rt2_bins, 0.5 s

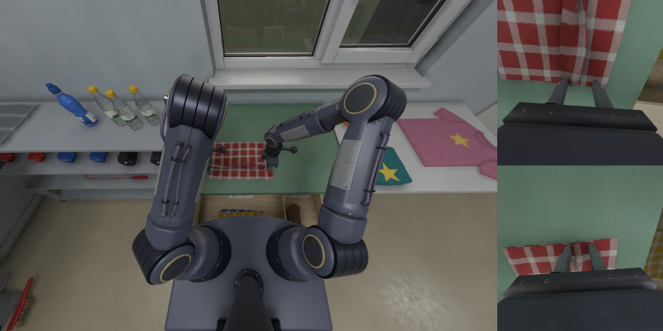R 444 -102 776, 0 0 -100, -100 1 0, 32. L 431 188 784, 7 0 -100, -100 0 -7, 45. Base. Head 0 60. Camera 39 0 1481, 50 0 -87, 0 -100 0

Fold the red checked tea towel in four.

0 123 129 128 128 128 128 158 121 128 128 128 128 128 115 128 128 128 128 128
